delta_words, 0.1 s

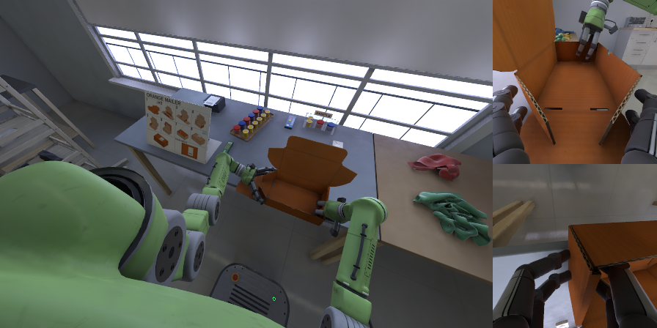R 327 691 279, -10 92 37, -92 -23 33, 5, tips 18 -12 143, 18 9 142, -18 9 142, -18 -12 143. L 114 689 404, 88 27 -39, -41 0 -91, 126, tips 18 91 134, 18 -89 137, -18 -83 140, -18 88 137. Base. Camera 1502, 0 79 62, 100 0 0

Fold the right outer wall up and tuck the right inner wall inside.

R left 1 down 4 tipaway 0 close 5t500513494i500484492m500483492r500523487 L left 25 up 2 away 11 tipaway 1 tipleft 3t500494504i500508504m500509505r500491504 B500500500
